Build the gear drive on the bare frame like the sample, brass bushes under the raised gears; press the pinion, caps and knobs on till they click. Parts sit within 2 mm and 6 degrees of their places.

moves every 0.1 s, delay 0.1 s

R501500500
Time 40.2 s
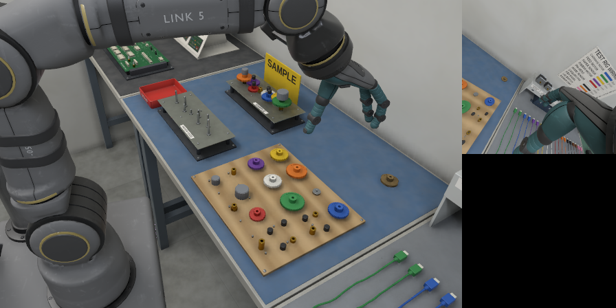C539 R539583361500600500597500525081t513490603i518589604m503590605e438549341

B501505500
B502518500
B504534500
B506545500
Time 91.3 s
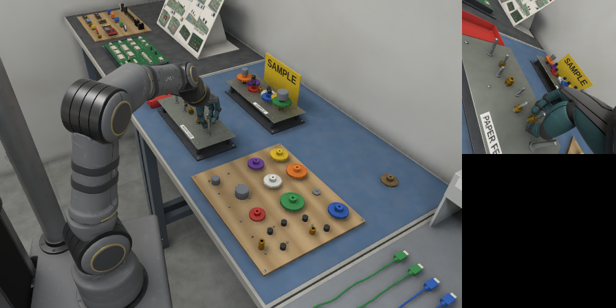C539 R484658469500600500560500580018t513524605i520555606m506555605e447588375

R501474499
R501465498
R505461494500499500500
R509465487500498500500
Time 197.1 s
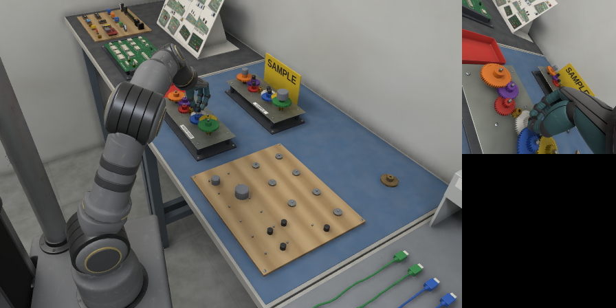C539 R477654481500600500564500577006t513529605i520546605m505548605e460593381

R501498499t500502500i500499500m500499500
Rt500499500i500501500m500501500
Rt500499500i500501500m500502500
Rt500498500i500502500m500502500
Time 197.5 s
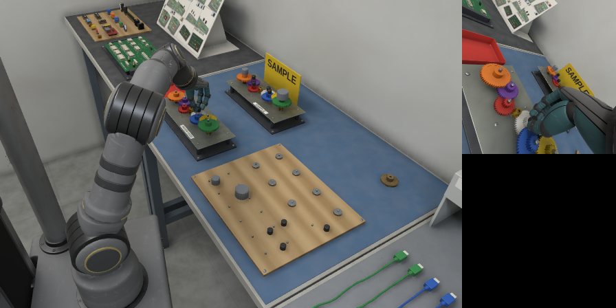C539 R477654481500600500564500577008t513528605i520548606m505549606e460593381

Rt500498500i500502500m500503500
R500498500t500495500i500507500m500505500
R500496499t500497500
R501492499
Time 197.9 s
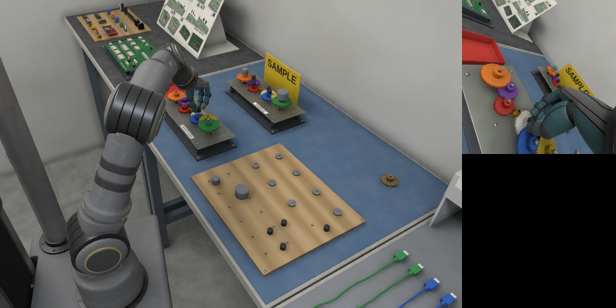C539 R477653481500600500564500577016t513525605i520552606m505553605e460593381

R503487496500501500500
R509482489500502500500
R516479479500504500500
R527480466500506500500
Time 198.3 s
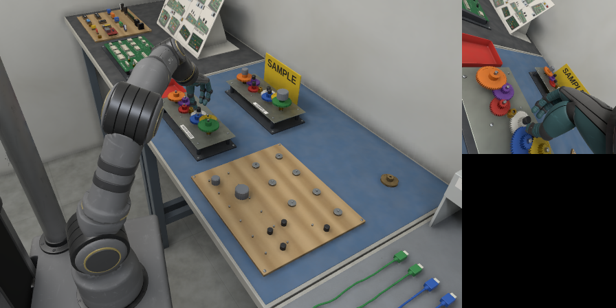C539 R478649479500600500565500576019t513524605i520555606m505555605e459593380

R535484456500508500500e475487470
R541488448500510501500e463487472
R543493445499510501500
R544498444499511500500
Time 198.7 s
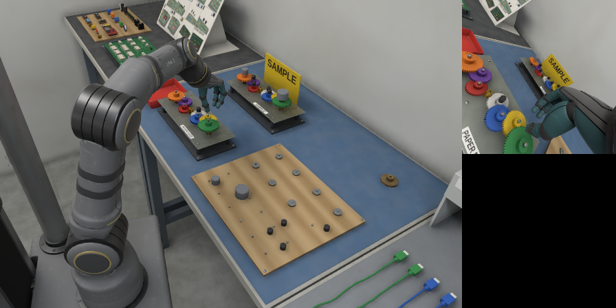C539 R489644466500600501571500570019t513524605i520555606m505555605e451589371

R545503444499511500500
R545507444500511500500
R545510444500510500500
R545512443500510500500
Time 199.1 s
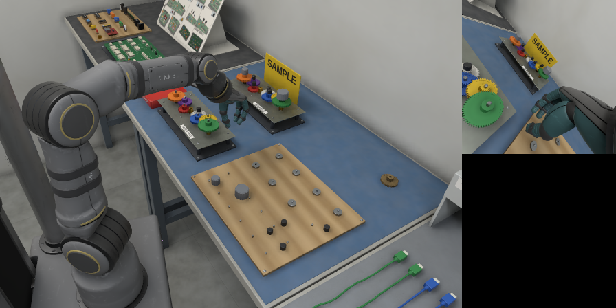C539 R503645448500600500579500561019t513524605i520555606m505555605e434587371

R544513443500510500500
R544513444500511500500
R544513444500511500500
R544514444500511500500
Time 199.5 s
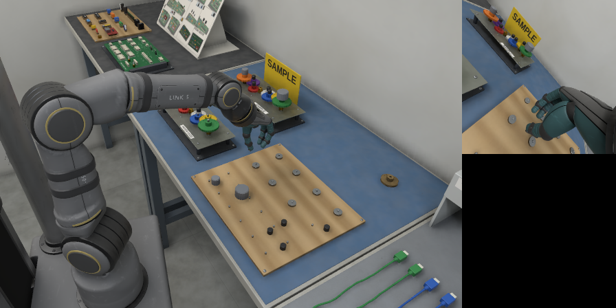C539 R517649430500600500585500552019t513524605i520555606m505555605e433587370

R544514444500511500500
R544514444500510500500
R544513444499510500500
R544513444499510500500
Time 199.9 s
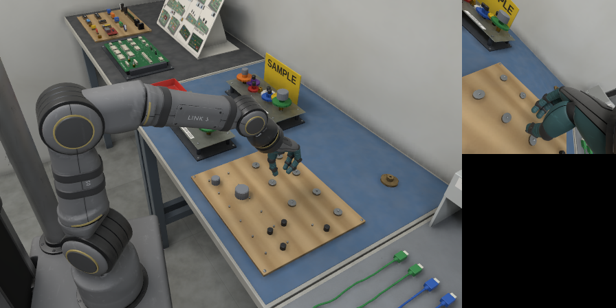C539 R531654411500600501591500542019t513524605i520555606m505555605e439587367

R544513444499511500500
R543513446500510499500
R540512450500510499500
R532510460500508499500
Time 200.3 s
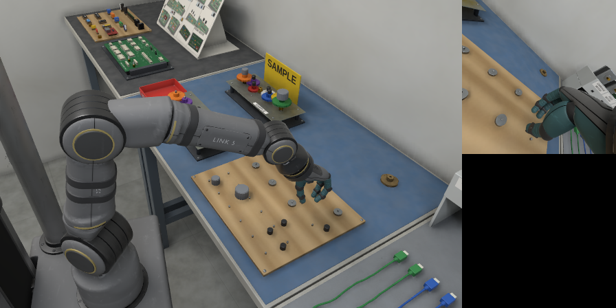C539 R545658394500600500595500531019t513524605i520555606m505555605e448587363

R523507471
R513504484500503500500
R506502492
hold
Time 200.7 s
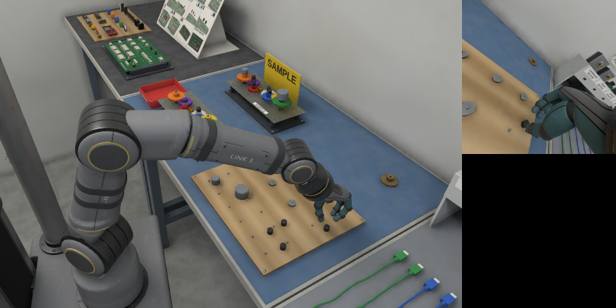C539 R553660384500600500597500525019t513524605i520555606m505555605e455589360

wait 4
R500500501
hold
hold
hold
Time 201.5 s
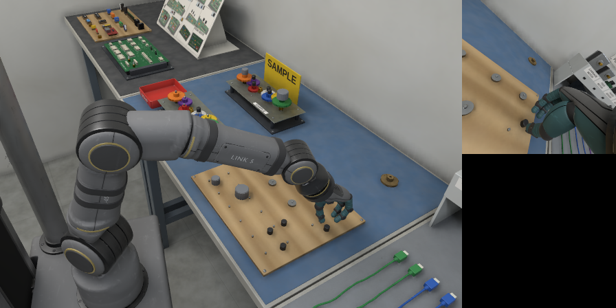C539 R553661384500600500597500525019t513524605i520555606m505555605e455589359

R500504500
R500508500
R500515500
R500518500t500505500i500495500m500497500
R500517500t500507500i500493500m500495500
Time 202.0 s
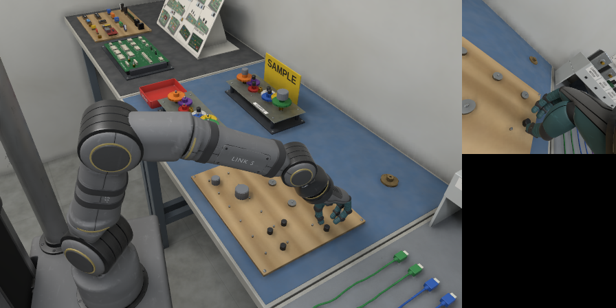C539 R553663384500600500597500525019t513524605i520555606m505555605e456589359

R500513500i500493500m500495500
Rt500506500i500493500m500494500
Rt500501500i500493500m500499500
Rt500504499i499497499m500499499
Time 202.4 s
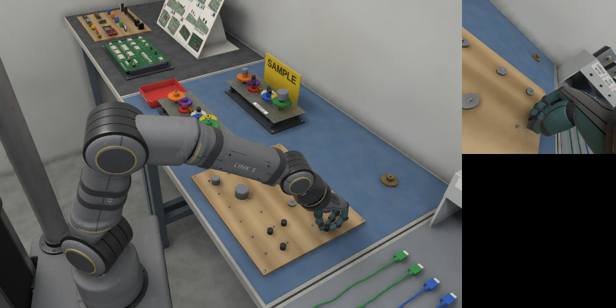C539 R552667384500600500597500525007t513529605i521548606m506550606e458590359

Rt501508497i499497498m500497498
Rt501510497m500496498
Rt501507498m500497499
R501500499
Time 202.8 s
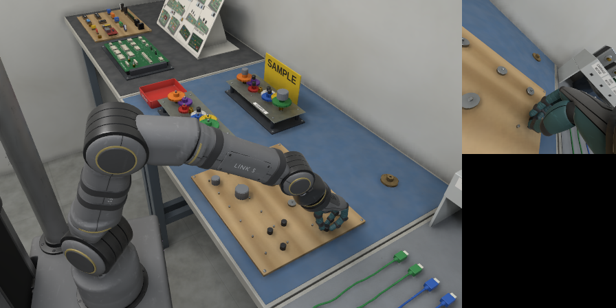C539 R552668384500600500597500525005t513531605i521547606m506550605e458590359

hold
hold
hold
hold
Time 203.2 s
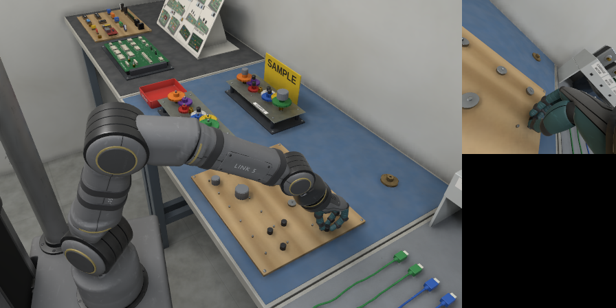C539 R553668384500600500597500525005t513531605i521547606m506550605e458590359

R500491500
R500482501
R497478504
R493482508
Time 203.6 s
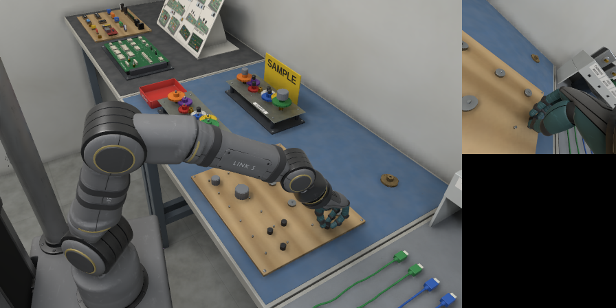C539 R553665384500600500597500525005t513531605i521547606m506550605e457590359

R484485519
R474485530
R465483542
R459483548
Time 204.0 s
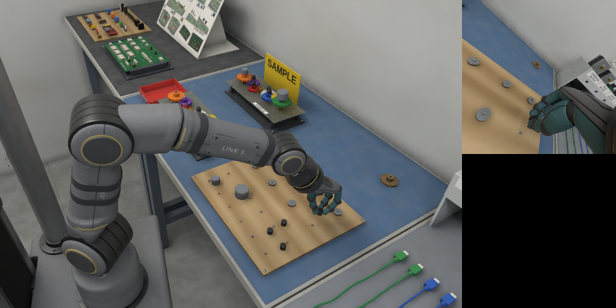C539 R547659391500600500597500525005t513531605i521547606m506550605e452588362

R456484552
R455484553
R454485554t501507498i499497499
R455484554t501508497m499496498e473500511
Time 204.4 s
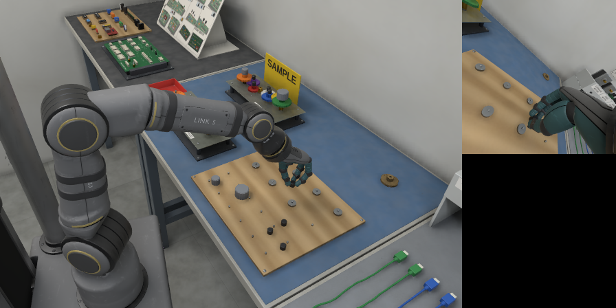C539 R533654408500600500597500525005t513531605i521547606m506550605e441587366

R455485553m499495498
R455484553
R455485553i499496499
R455484553
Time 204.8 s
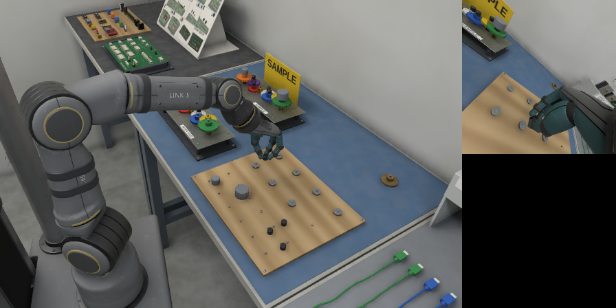C539 R518649425500600500597500525005t513531604i521547606m505550605e432587370

R455484553
R455484553
R456485552500500501500
R457484550e565502493
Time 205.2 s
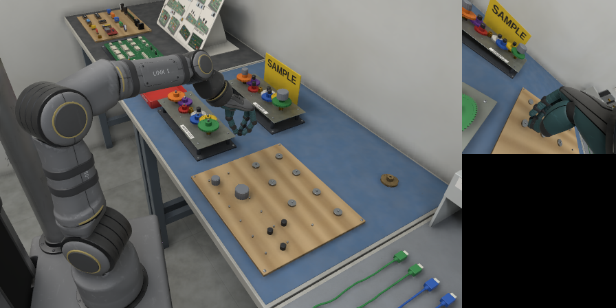C539 R503644443500600500597500525005t513531604i521546606m505550605e432587371

R459485550501500500500e576508502
R458488552e568515519
R458499553e549521538
R456508554e532524549
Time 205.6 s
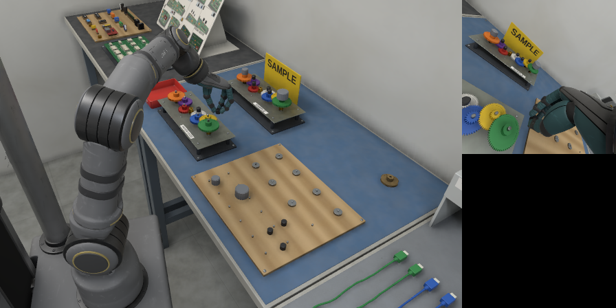C539 R490639460500600500597500525005t513531604i521546606m505550605e452589371

R455515553e519526555
R455519553t500507498e509528558
R457521549
R461522544
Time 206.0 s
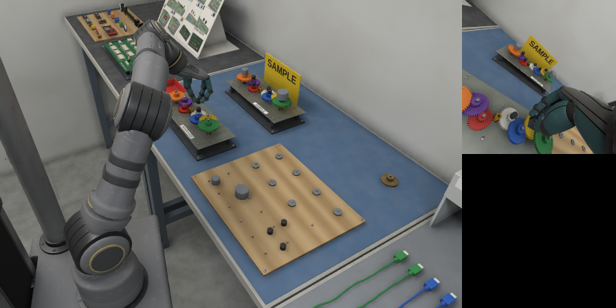C539 R476644477500600499597500525005t513531604i521546606m505550605e461597388

R471519533
R481515522
R490509511
R496504504501500500500t500506498m500496498
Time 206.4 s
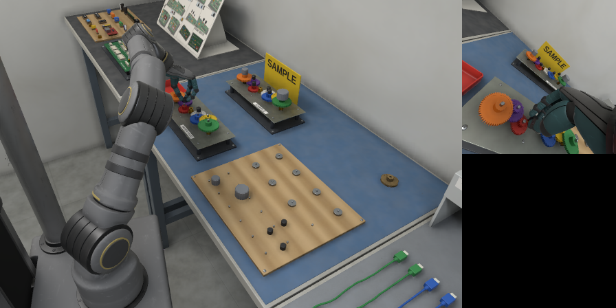C539 R466650488500600499597500525005t513531604i521546606m505550605e459605402

Rt499505499i499498499m501497499
hold
hold
Rt501506498
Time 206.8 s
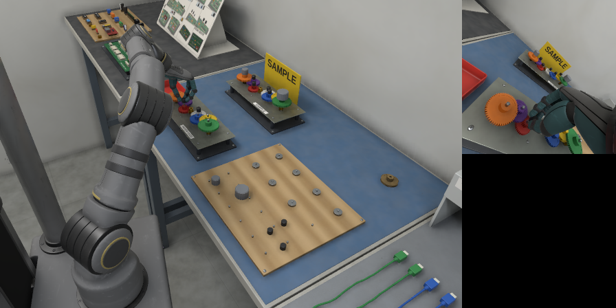C539 R466651489500600500597500525006t512530605i520546605m506550605e459605403

hold
R501499499
hold
hold
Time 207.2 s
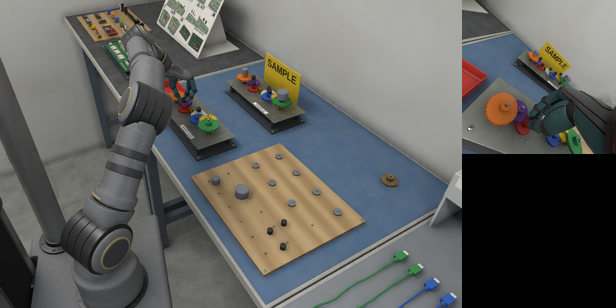C539 R466651489500600500597500525006t512530605i520546605m506550606e459605403

R501500499
R501502499
R501504499
R501505500
R501505500
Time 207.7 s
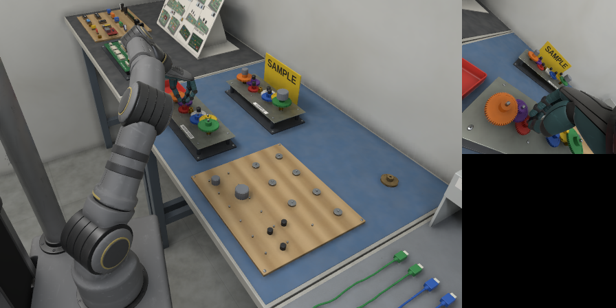C539 R466652489500600500597500525006t512530605i520546605m506550606e459605403

R501505500
R501504499
R501503499
hold
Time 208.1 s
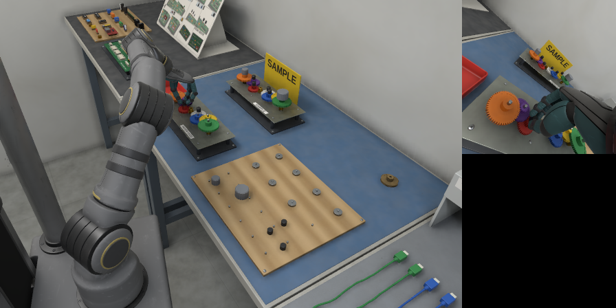C539 R466654489500600500597500525006t512530605i520546605m506550605e459606403

hold
hold
Rt501505499
R501498499t500502500i500499500m500499500
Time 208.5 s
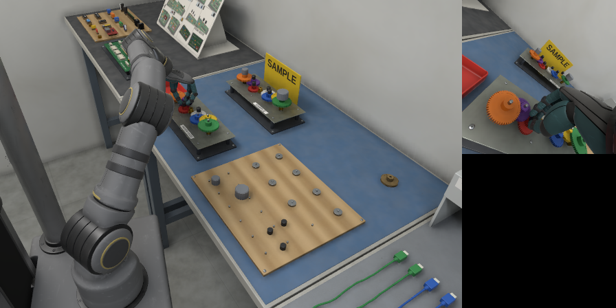C539 R466654489500600500597500525006t512530605i520546605m506550605e459606403

Rt500499500i500501500m500501500
hold
Rt500498500i500502500m500502500
Rt500498500i500503500m500503500
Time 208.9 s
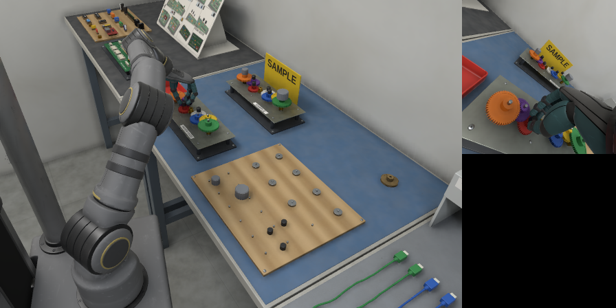C539 R466654489500600500597500525009t512528605i520548606m506551606e459606403

R500498499t500495500i500507500m500505500
R501496499i500507500m500503500
R503493496500499500500i500505500
R507489490t500499500
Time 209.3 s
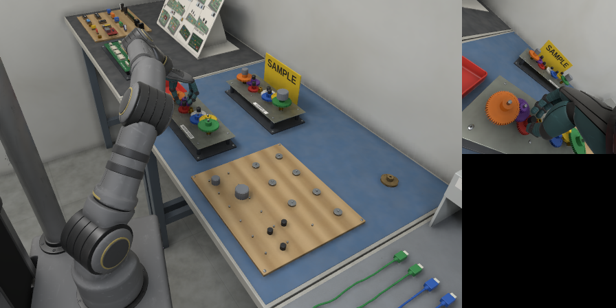C539 R466653489500600500597500525018t512524605i520554606m506555606e459606403

R514484477500497500500m499500500
R523478465500495500500e509475458
R531474452500493500500e505469443
R535474446500492500500e496467435
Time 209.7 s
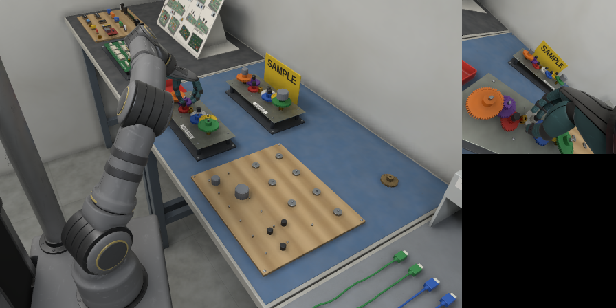C539 R471648482500600500596500528019t512523605i520555606m505555606e460601396

R535480445500492500500e482469435
R533486447499492500500e460471442
R529494452498493501500e428476459
R525502459498495501500e409486483
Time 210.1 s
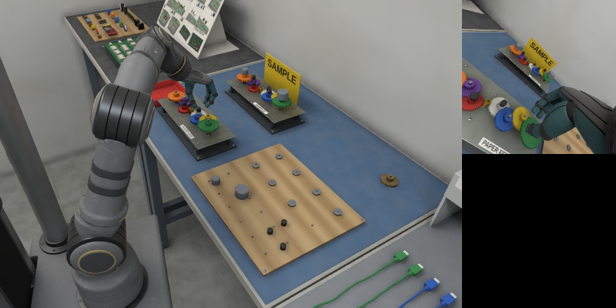C539 R481641464500600501593500538019t512523605i520555606m505555606e456591375

R523506466499496500500e417496497
R522506471500497499500
R523506469501496500500
R527508459501494500500
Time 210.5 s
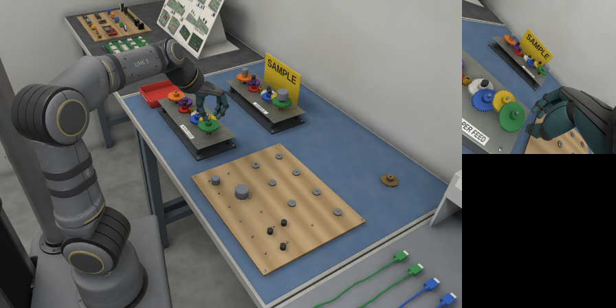C539 R488643453500600499591500542019t512523605i520555606m505555606e430587371

R533512448501492500500
R538515441500491500500
R540516438500491500500
R540517438500491500500
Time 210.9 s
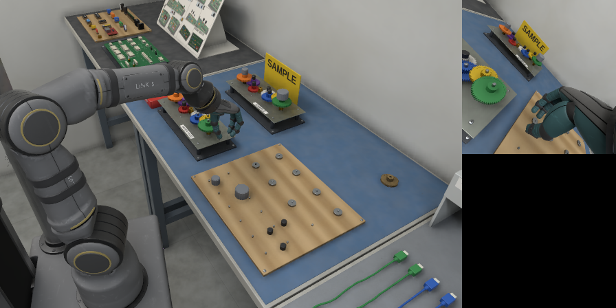C539 R498647437500600500587500550019t512523605i520555606m505555606e423588367

R540517437500491500500
R540517438499491500500
R540517437499491500500
R540517438499491500500
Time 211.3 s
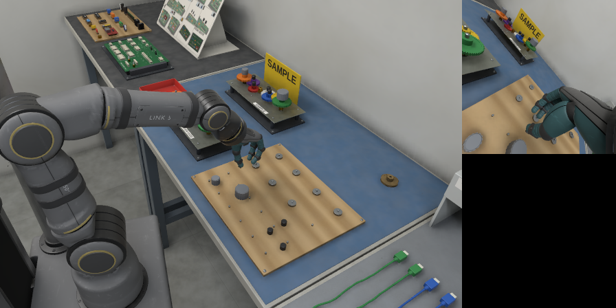C539 R511652417500600501581500558019t512523605i520555606m505555606e425587362

R540517438499491500500
R539516440499491500500
R535515445499492499500
R528512456500493499500
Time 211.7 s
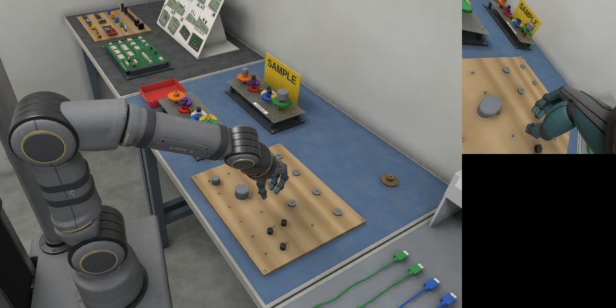C539 R523658398499600500575500566019t512523605i520555606m505555606e432587360

R520508469
R511504483
hold
hold
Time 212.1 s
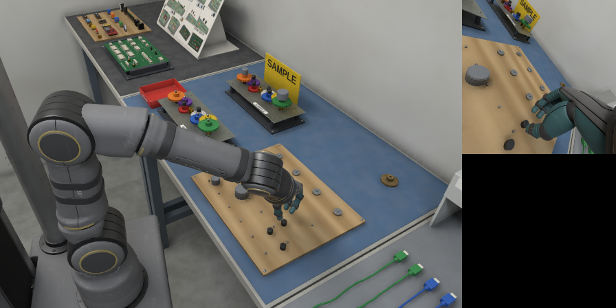C539 R529660388500600500572500570019t512523605i520555606m505555606e440586361

R501500500
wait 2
R500503500
R500506500
R500512500
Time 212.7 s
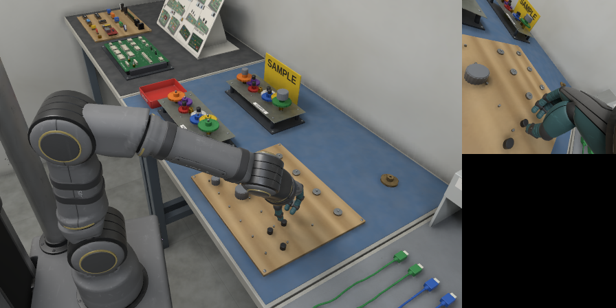C539 R530661387500600500572500570019t512523605i520555606m505555606e440586361

R501517500t500503500i500498500m500498500
R501518500t500507500i500494500m500494500
R501515500
Rt500507500i500494500m500494500
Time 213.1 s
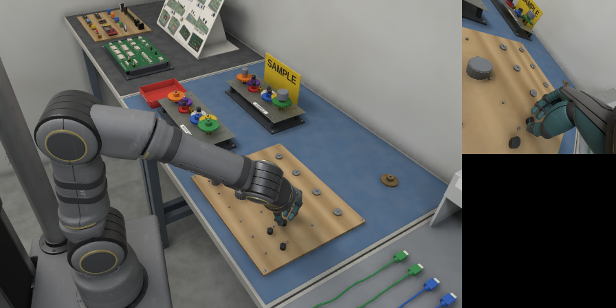C539 R530666388500600500572500570012t512527605i520552606m505552606e442587362

R500504499t500506499i500494499m500494499
Rt501503499i499498499m500498499
Rt501507498i499497499m500498499
Rt501510497i499497499m500497498
